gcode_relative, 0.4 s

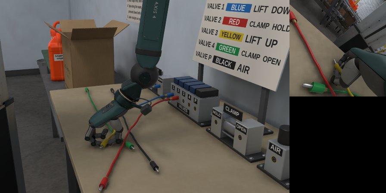R 273 15 -4, -2 10 -99, -97 -25 0, 7, tips 17 31 107, 18 62 107, 6 44 74. Base. Camera 444 -746 406, -7 95 -32, 100 8 1

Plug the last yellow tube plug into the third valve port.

G91 G1 X0.0 Y0.0 Z0.0 A0.0 B0.2 C0.0 S0.0
M100 (thumb) 2.1 16.2 -9.2
M100 (index) 3.6 -14.2 -9.8
M100 (middle) 0.1 0.6 -2.3
